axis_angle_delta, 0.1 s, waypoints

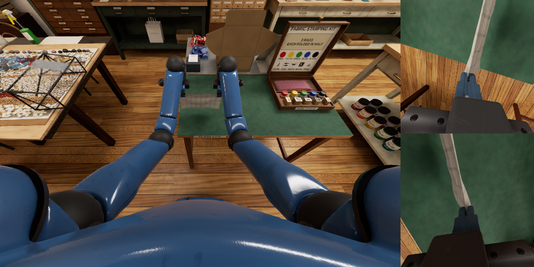R 699 -109 964, 30 1 -95, 95 0 30, 3. L 698 102 965, 30 0 -95, -95 -1 -30, 2. Base. Head 0 58. Camera 100 0 1498, 53 0 -85, 0 -100 0

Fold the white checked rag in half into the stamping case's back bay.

right position: 1.2 0.3 2.2; rotation: -0.09 -0.99 -0.11 4.2; gripper: 0.1
left position: 1.2 0.4 2.2; rotation: -0.02 -1.00 -0.06 4.1; gripper: 0.0
base: 0.0 0.1 0.0
head: 0.2 0.0
